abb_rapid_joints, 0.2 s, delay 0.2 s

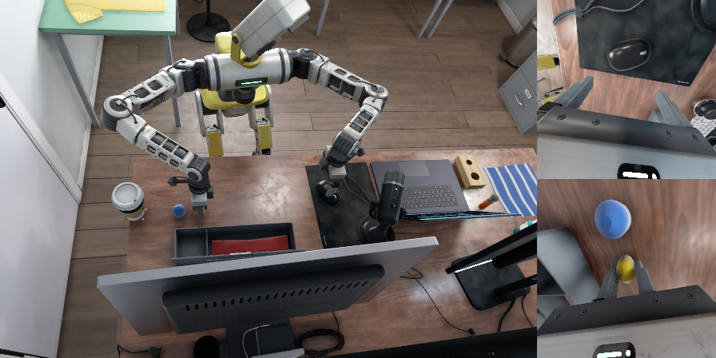R joints 112 53 -119 108 -92 70 -27, 467 -252 24, 20 -3 -98, -97 15 -20, 28. L joints 100 38 -85 87 98 -101 -49, 488 183 132, 0 0 -100, 99 -17 0, 110. Torso joints 281. Base. Camera 1010 -309 1216, -45 23 -86, 26 96 12
T_ROB_R: MoveAbsJ [111.8,52.9,-119.0,108.2,-91.8,69.9,-27.3], vmax, fine, tool0;
T_ROB_R: g_MoveTo 28.3;
T_ROB_L: MoveAbsJ [100.5,37.8,-85.4,87.1,98.0,-101.2,-49.1], vmax, fine, tool0;
T_ROB_L: g_MoveTo 110.0;
Set_torso [281.0];
Set_base [0.0,0.0,0.0];

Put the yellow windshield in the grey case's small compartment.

T_ROB_R: MoveAbsJ [118.9,52.7,-116.5,106.3,-84.7,76.2,-30.9], vmax, fine, tool0;
T_ROB_R: g_MoveTo 24.6;
T_ROB_L: MoveAbsJ [100.5,37.7,-85.4,87.1,98.0,-101.2,-49.1], vmax, fine, tool0;
